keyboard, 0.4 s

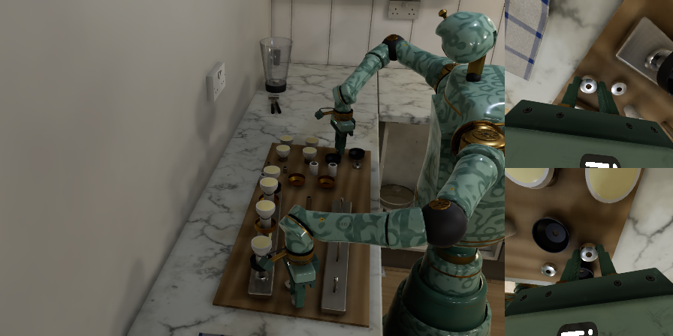R 308 872 1625, -1 100 0, -19 0 98, 31. L 94 872 879, 0 100 0, -20 0 98, 33. Base. Camera 1821, -1 51 86, 100 1 0

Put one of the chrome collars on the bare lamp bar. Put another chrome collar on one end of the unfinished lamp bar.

R> a8 r62 s50 x10 L> d26 r73 w30 x33
